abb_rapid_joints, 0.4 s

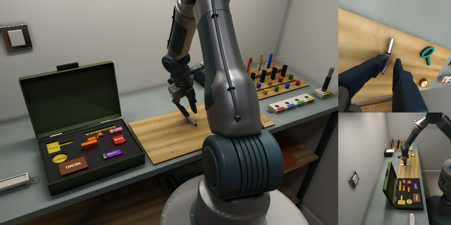R joints 14 42 107 -37 33 -162, 547 -210 914, 0 -34 -94, 0 -94 34, 21. Torso joints 244. Base. Camera -265 309 1572, 73 -37 -57, -44 -90 2
MoveAbsJ [13.7,41.6,106.7,-37.5,32.6,-161.5], vmax, fine, tool0;
g_MoveTo 20.9;
Set_torso [244.3];
Set_base [0.0,0.0,0.0];

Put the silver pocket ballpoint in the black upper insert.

MoveAbsJ [13.4,41.6,106.9,-37.8,32.5,-160.9], vmax, fine, tool0;
Set_base [0.0,-0.1,0.0];
